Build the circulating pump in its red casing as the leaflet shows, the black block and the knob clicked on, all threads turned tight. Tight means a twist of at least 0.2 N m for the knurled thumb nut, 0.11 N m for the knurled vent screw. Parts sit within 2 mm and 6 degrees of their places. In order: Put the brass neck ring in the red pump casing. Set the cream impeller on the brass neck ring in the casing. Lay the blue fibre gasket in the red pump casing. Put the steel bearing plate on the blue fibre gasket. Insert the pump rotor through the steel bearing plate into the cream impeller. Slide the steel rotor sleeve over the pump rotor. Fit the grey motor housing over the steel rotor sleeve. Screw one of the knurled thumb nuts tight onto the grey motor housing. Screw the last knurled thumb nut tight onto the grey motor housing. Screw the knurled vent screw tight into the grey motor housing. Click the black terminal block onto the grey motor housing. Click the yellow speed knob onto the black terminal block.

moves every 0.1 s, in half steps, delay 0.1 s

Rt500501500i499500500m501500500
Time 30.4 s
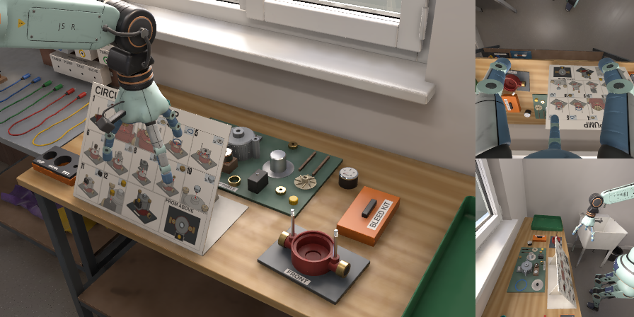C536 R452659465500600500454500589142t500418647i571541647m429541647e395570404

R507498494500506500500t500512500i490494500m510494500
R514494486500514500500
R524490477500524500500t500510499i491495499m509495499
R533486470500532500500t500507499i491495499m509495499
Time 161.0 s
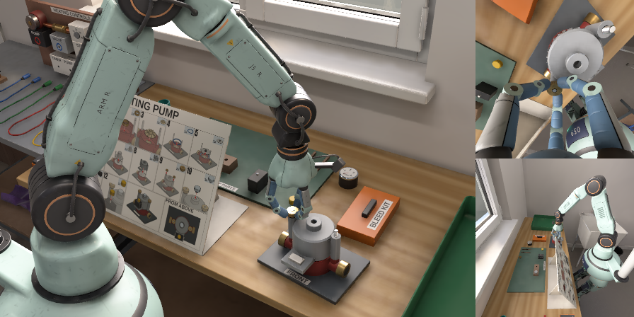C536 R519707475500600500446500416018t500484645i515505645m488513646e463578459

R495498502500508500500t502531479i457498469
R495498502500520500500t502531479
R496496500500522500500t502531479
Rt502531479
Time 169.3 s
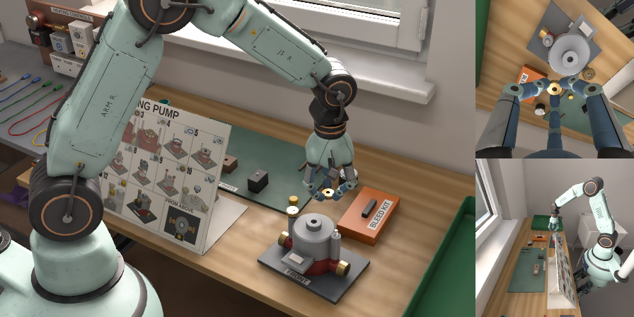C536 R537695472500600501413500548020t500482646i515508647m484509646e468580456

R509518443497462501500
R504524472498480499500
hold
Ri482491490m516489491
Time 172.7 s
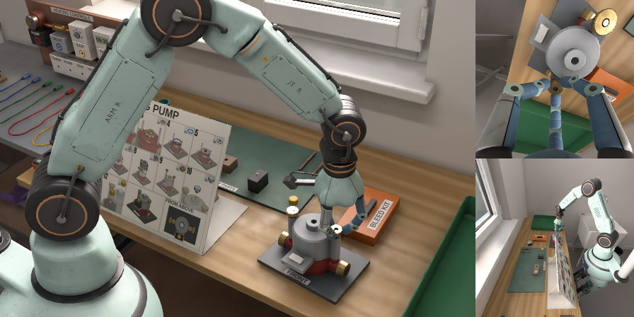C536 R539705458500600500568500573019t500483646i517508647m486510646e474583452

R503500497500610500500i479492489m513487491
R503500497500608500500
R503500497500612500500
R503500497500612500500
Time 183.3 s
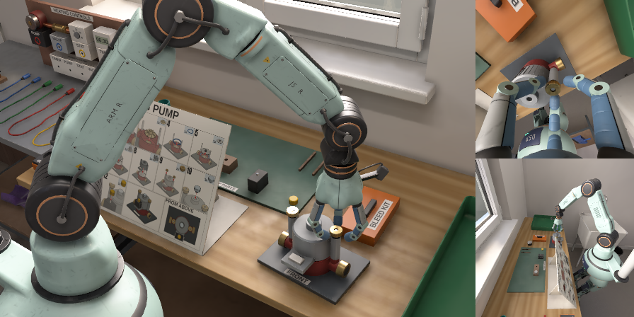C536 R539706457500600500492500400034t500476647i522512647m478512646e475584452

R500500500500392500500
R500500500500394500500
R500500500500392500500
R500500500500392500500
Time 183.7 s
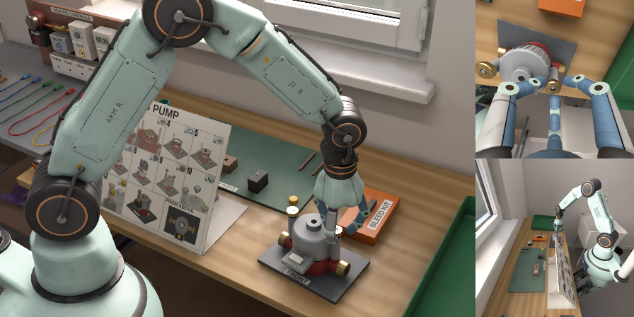C536 R539706457500600500559500419033t500476647i522512647m479512646e475583452

R500500500500394500500
R500500500500394500500
R500500500500394500500
R500500500500394500500
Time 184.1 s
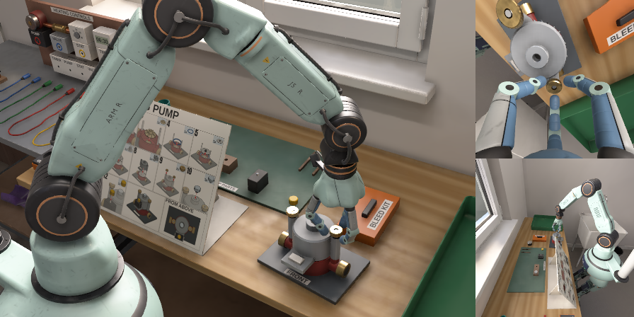C536 R539706457500600500600500498033t500476647i522512647m479512646e475583452

R500500500500394500500
R502500501500396500500
R502500501500392500500
R500500500500394500500
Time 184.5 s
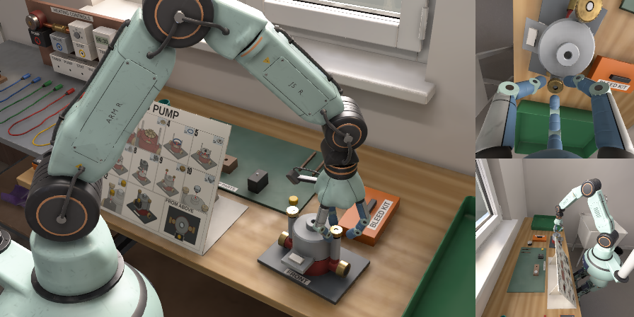C536 R540706457500600500571500571033t500476647i522512647m479512646e475584452

R498500499500394500500
R500500500498394499500
R500500500498394499500
R500500500500394500500
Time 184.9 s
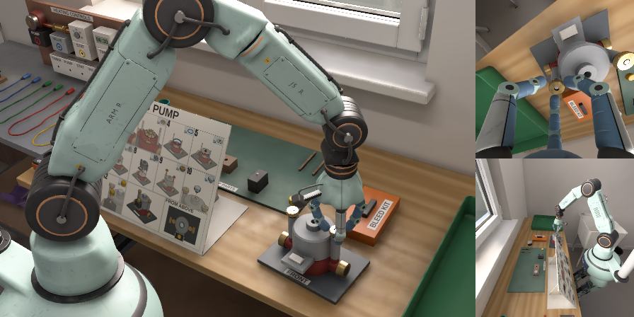C536 R540706457500600500497500600033t500476647i522512647m479512646e475584452

R500500500500392500500
R500500500500392500500
R500500500500394500500
R500500500500392500500
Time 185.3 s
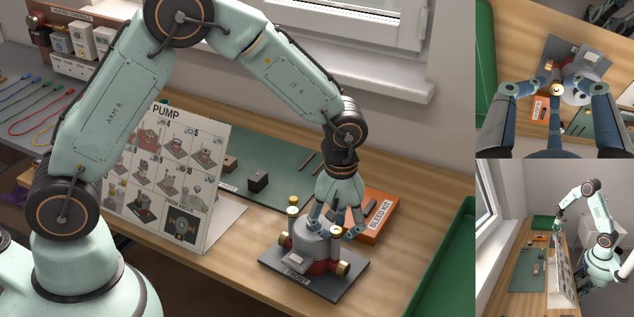C536 R539706457500600500425500566033t500476647i522512647m479512646e475584452

R500500500500402500500
R500500500500438500500
R500500500500478500500
hold
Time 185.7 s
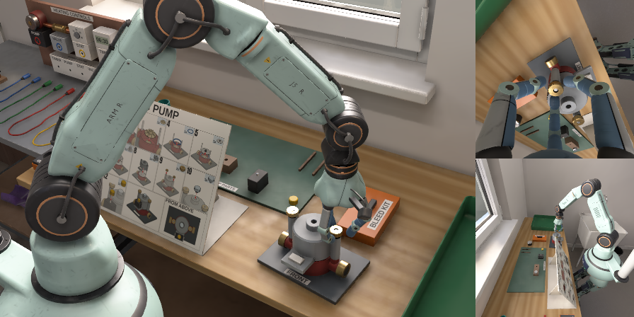C536 R540706457500600500401500517033t500476647i522512647m479512646e475584452

hold
R497500501501502498500t500506500i496498500m504498500
R497500503501504498500
R499498504500506500500t500506500i496497500m504498500
R501500503500508500500t500506500i496497500m504498500
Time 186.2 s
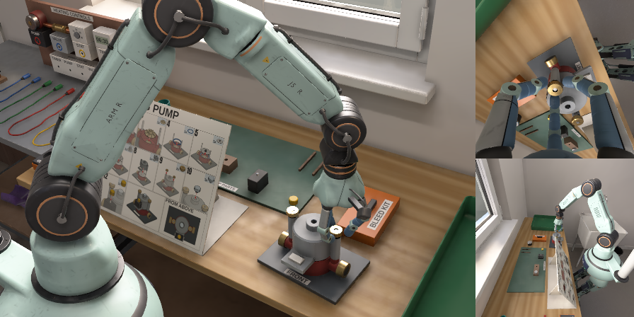C536 R539706458500600500401500516027t500480647i519511647m481511647e475583452

R500500500500510500500t500501500i496497500m504497500
R500500500500520500500t500503499i497498499m503498499
R500500500500556500500t500508496i490495495m509494495
R500502500500590500500t500514493i483492491m515491491
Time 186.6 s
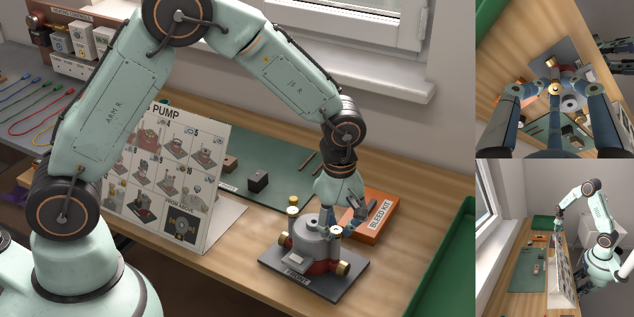C536 R539706458500600500403500525023t500482648i518509647m483510647e475583452

R500502500500604500500t500515492i481491489m517490490
R500500500502608501500i481492490
R500500500502610501500
R499500502500610500500i481493490m515489491
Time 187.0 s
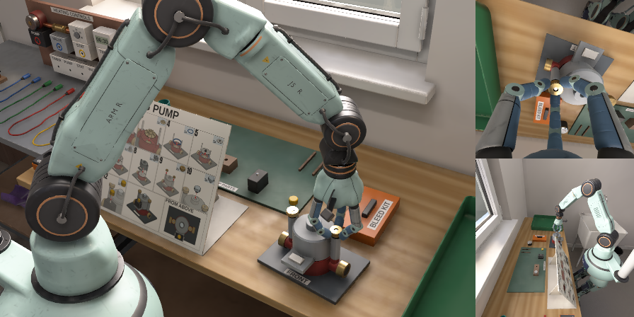C536 R539706458500600500445500584020t500484646i518508646m485510646e475583452

R501498503499608502500
R501498503500610500500
R502500501500608500500
R502498501500610500500i481494490
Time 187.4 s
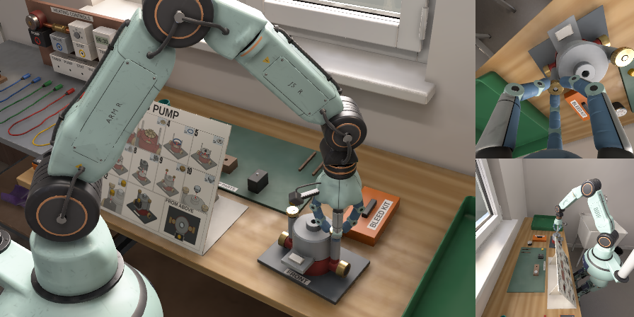C536 R539706458500600500525500597020t500483646i517508646m484509646e475583452

R504498501500608500500
R504500501501608498500
R504498501501606498500
R504498501500608500500
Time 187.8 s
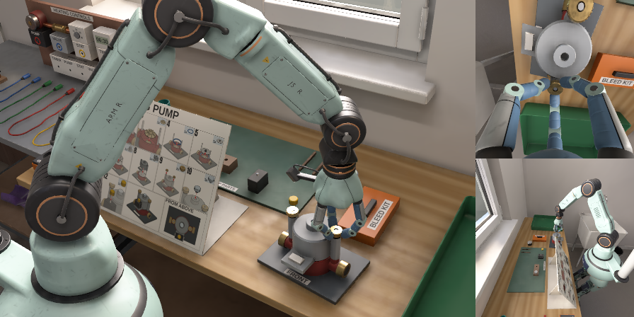C536 R539706458500600500588500547020t500483646i517508646m484509646e475583452

R504500500500610500500
R504498500500610500500
R504498500501610498500i481495491
R503500499501610498500
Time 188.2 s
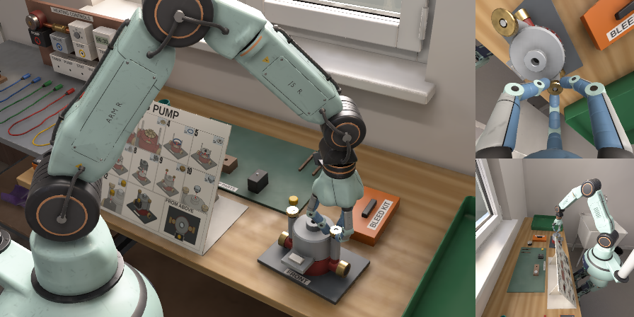C536 R539706458499600500595500468020t500483646i517508646m484508646e475584452

R503498499500610500500
R503498499500608500500
R503498499500608500500
R503498499500608500500
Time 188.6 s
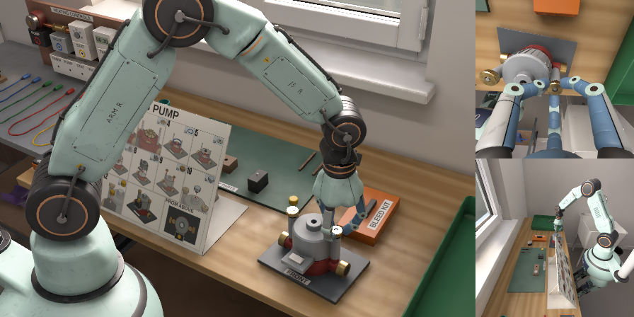C536 R539706458500600500550500413020t500483646i516509646m484508646e475584452

R501500496500608500500
R501500498500608500500i483493491m517491490
R501498498500610500500
R501498498500608500500
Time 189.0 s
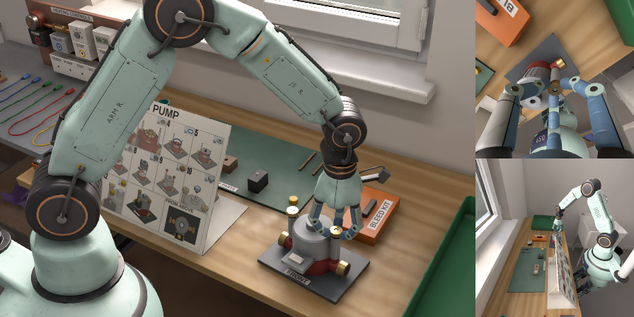C536 R539706458500600500461500408020t500483646i516509646m483508646e475584452

R501500498498608499500
R500500500498602499500
R498498499500564500500
hold
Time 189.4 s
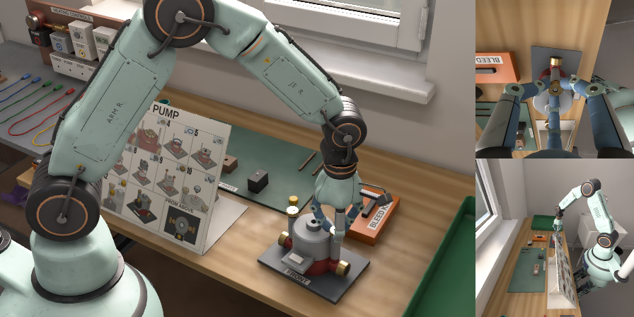C536 R539707458500600500407500464020t500484646i516509646m483509646e475584452

R500498500500504500500t500513494i483492491m518491490
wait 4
R498498499
hold
hold
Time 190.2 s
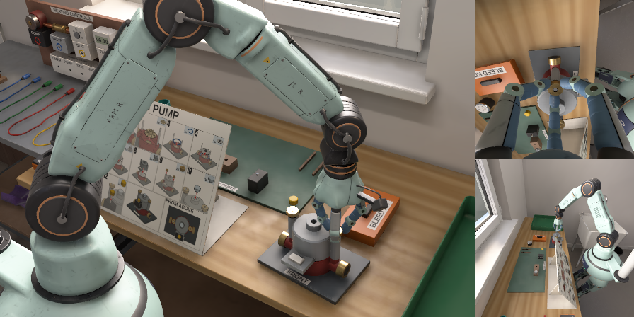C536 R539706458500600500404500474020t500484646i516509646m483509646e475584452

R498498499500496500500t500507497i491496496m509495496
R498498499500490500500t500501500i499500500m501500500
R498498499500480500500t500498500i502501500m498501500
R498498499500464500500t500496500i504502500m497502500
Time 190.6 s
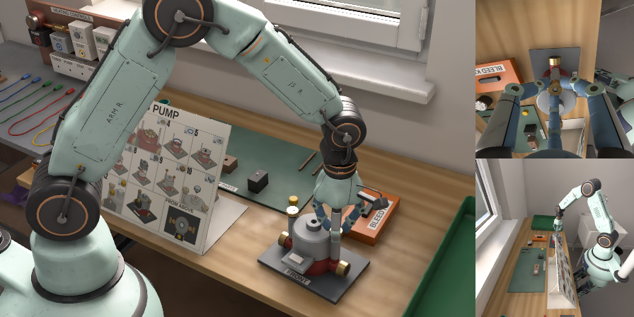C536 R539706458500600500405500468022t500482647i517509646m482509647e475583452

R500498500500434500500t500496499m497503499
R500500500500408500500m498502500
R500500500500396500500t500497500i501501500m499501500
R500500500500394500500i501501500
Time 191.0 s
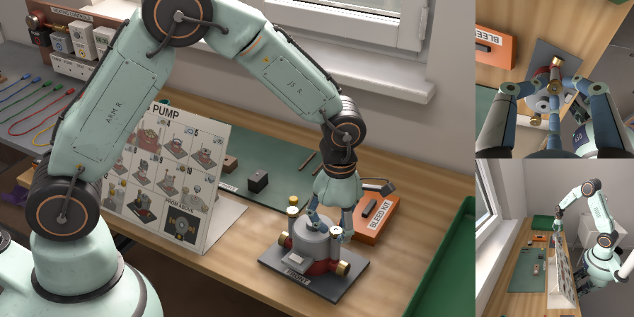C536 R539706458500600500436500423030t500478646i520511646m479511646e475583452

R500500500500394500500m500501500
R500500500500392500500t500499500
R500500500500392500500
R500500500500394500500
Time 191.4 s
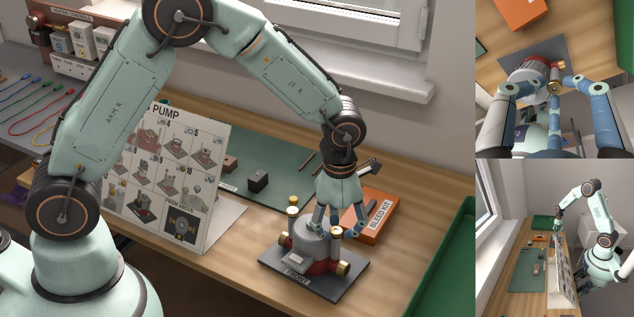C536 R539706458500600500512500401032t500476646i521512646m479512646e475583452

R500500500500392500500
R500500500500392500500
R500500500500392500500
R500500500500392500500
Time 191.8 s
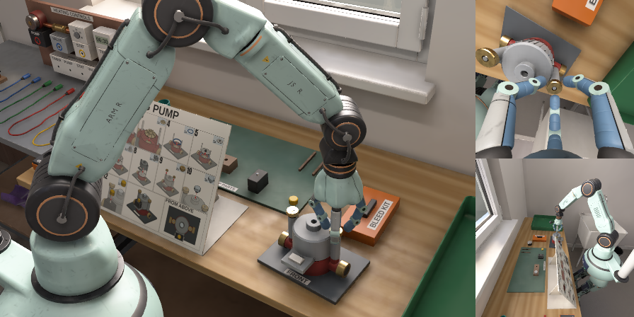C536 R539706458500600500580500441032t500476646i521512646m479512646e475583452

R500500500500394500500
R500500500500394500500
R500500500500392500500
R500500500500392500500
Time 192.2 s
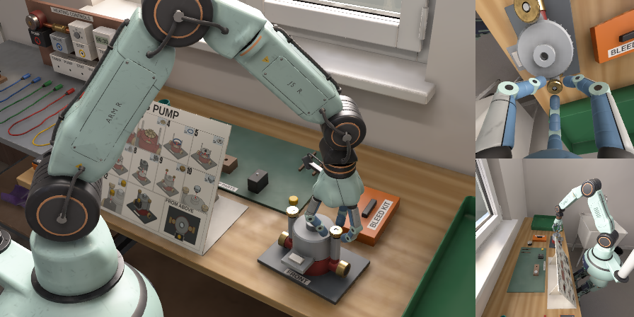C536 R539706458500600500599500517032t500476646i521512646m479512646e475583452

R500500500500392500500
R500500500500394500500
R500500500500394500500
R500500500500392500500
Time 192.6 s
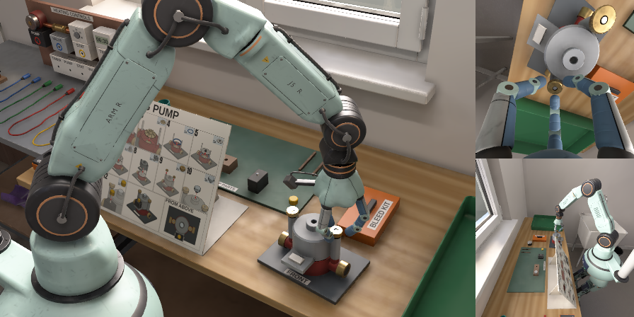C536 R539706458500600500555500584032t500476646i521512646m479512646e475583452

R500500500500392500500
R500500500500392500500
R500500500500394500500
R500500500500394500500
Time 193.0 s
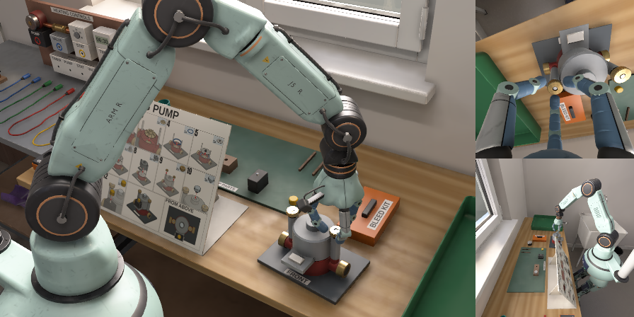C536 R539706458500600500486500599032t500476646i521512646m479512646e475583452

R500500500500392500500
R500500500501394498500
R500500500501392498500
R500500500500402500500
